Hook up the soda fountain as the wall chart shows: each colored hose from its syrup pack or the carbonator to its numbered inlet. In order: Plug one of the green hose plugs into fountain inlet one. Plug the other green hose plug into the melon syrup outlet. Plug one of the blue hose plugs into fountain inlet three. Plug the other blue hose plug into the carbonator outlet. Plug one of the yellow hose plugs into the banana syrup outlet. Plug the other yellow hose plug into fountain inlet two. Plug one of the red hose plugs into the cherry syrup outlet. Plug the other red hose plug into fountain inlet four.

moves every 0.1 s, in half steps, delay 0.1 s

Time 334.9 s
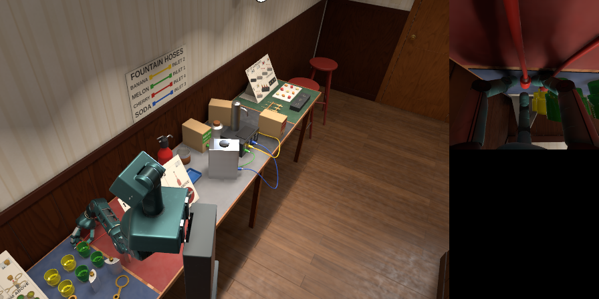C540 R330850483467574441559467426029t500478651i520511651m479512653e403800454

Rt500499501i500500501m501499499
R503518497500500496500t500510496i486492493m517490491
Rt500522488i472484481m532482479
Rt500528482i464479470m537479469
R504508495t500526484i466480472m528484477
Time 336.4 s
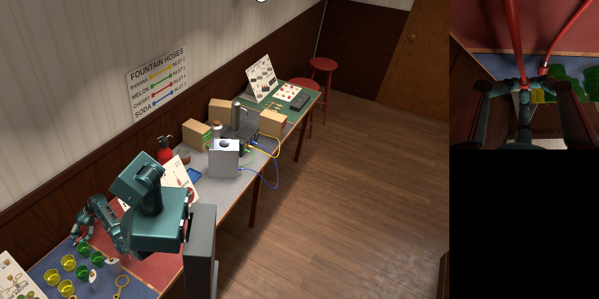C540 R331842482468575441558467426014t500483649i515508649m489506649e403800454

Ri477483483
Ri477483483
R499488502t501518490i477483483
R499468502t501518490i478483483
R497444507502506501500t501518490i478482483
R493422512504514502500t501518490i478482483
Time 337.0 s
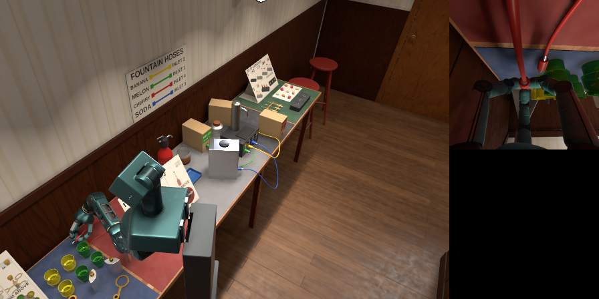C540 R331838483468575442558467426014t500483649i515508649m489506649e403800454

R489408519505524504500t501518490i478482483
R490406524505530509500t501520489i476481481m519489486
R492408525504534511500t501519490i478482483m517490488
R492412523503534512500t501519490i478481483
R494412519501534513500t501520489i476480481m519489486
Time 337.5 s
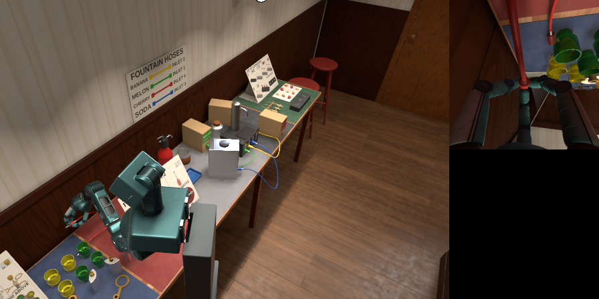C540 R328814489450574455539474412014t500484649i515508649m489506649e402799455

R497412516500534515500t501520489i477481482m518489487
R501410513499534517500t501519489i478481482m517490488
R504408511498532519500t501519489i478481482
R506404507498530521500t501519489i478481482
R506404507498530521500t501519489i478480482m516490489
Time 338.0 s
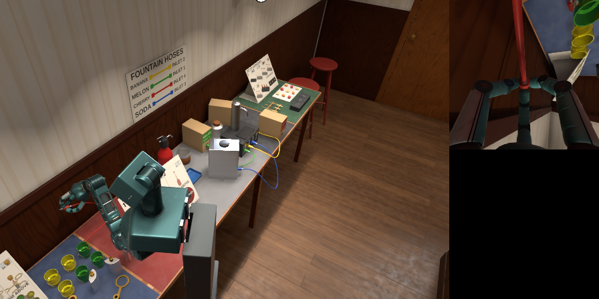C540 R327790493428564475514478404014t500484649i515508649m489506649e401797456

R504404506498532521500t501519489i478480482
R505404504499530522500t501519489i478480482
R506406502499530522500t501519489i478480482m516491489
R505406504500530524500t501519489i478480482
R505408504501530522500t501520489i478480482
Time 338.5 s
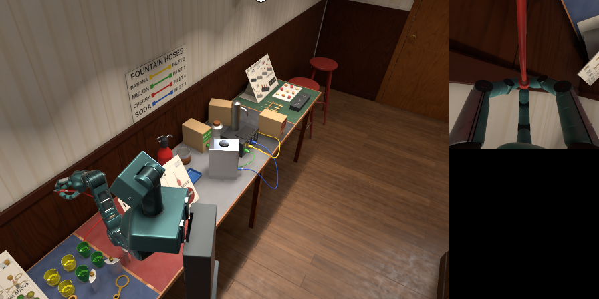C540 R328764495412548497491477403014t500484649i515508649m489506649e397793459

R503410503502530520500t501520489i478480482m515491490
R502410505504530521500t501521487i476479479m517490488
R501414507504530521500t501520488i478479481m515491490
R501416507504532521500t501520488i478479481
R500416504502534520500t501520488i478479481
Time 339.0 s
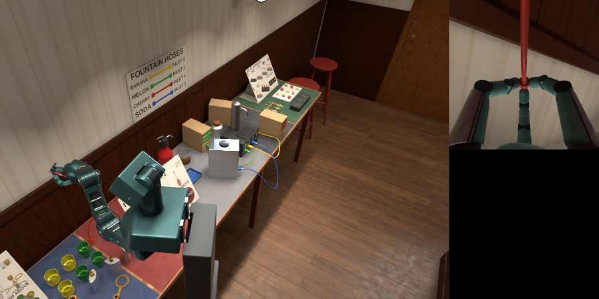C540 R329740498407529524469476408014t500484649i515508649m489506649e388785459

R500418504503534519500t501521487i476478479m516490489
R500420504503534519500t501520489i477479481m514492491
R502422505501534518500t501520489i477478481
R502424505501534518500t501520488i477478481
R500424504501534518500t501522487i476477479m516491490
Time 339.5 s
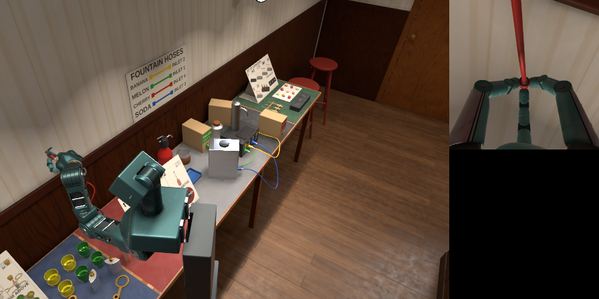C540 R330718500415513552447470421014t500484649i515508649m489506649e375773453

R500426504501534518500t501522487i476477479
R500428504501534518500t501520488i477478480m513492491
R502428505501534518500t501520488i477478480
R503422503502532520500t502521488i477478480
R503416503506532522500t502521488i477477480m512493492
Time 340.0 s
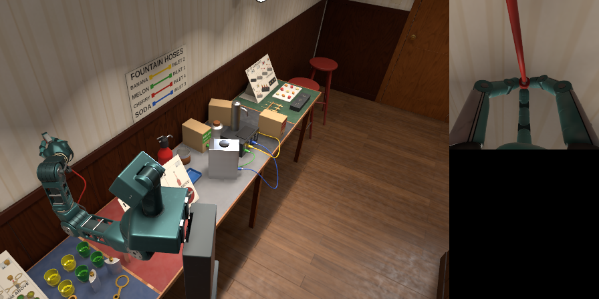C540 R331698502434500575431460439014t500484649i515508649m489506649e365758445

R501410503506528522500t502521488i477477480
R501404503505522519500t502521488i477477480
R501412503505516513500t502524485i474476476m516491489
R501434503503508508500t502523486i474476477m515491490
R502460501t502521488i477477480m511493493
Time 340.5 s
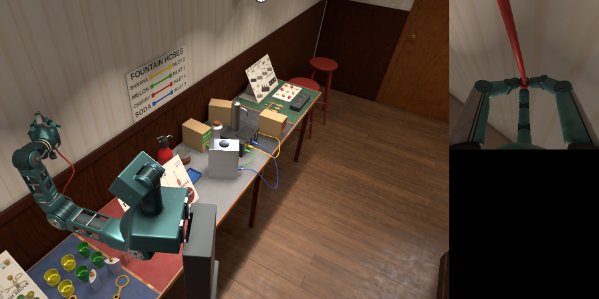C540 R331675503452487587427451452014t500484649i515508649m490506649e360740440

R502482501502500501500t502521488i477477480
Rt502521487i477476479
Rt502523486i475476477m513492492
Rt502526483i472474473m517490488
Rt502528481i469473469m520488485
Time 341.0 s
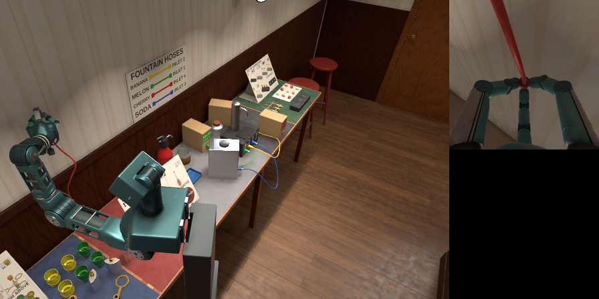C540 R331671503452486587427451452014t500484649i515508649m489506649e359735440

Rt502530479i468472466m522487483
Rt502529479i468472466
Rt502529479i468472466
Rt502528481i468472467m521488484
Rt502527482i468472467
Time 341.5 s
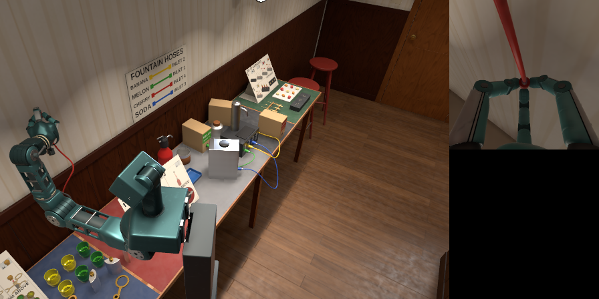C540 R332671503452486587427451452013t500484649i515508649m490506649e359735440

Rt502528481i468472466
Rt502528481i468472466
Rt502528481i468472466
Rt502528481i468472466
Rt502528481i468472466
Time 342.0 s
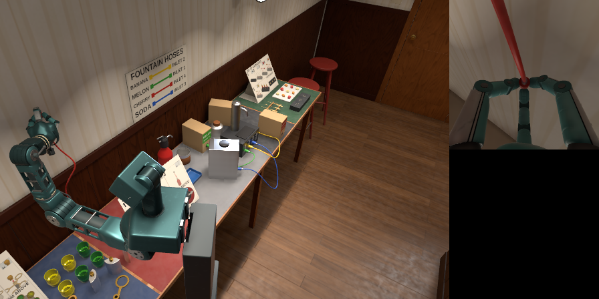C540 R332671503452486587427451452013t500484649i514508649m490506649e359735440

Rt502528481i468472466m520488485
Rt502528481i468471466
Rt502528481i468471466
Rt502527481i468471466
Rt502527482i469471467
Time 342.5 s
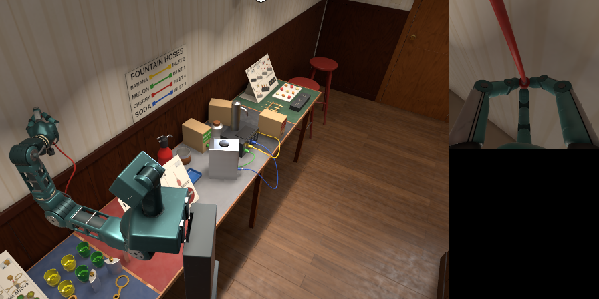C540 R331671503452486587427451452013t500484649i514508649m490506649e359735440

Rt502528481i468471467m520489486
Rt502528481i468471466
Rt502528481i468471466m519489486
Rt502528481i469471467
Rt502527481i469471467
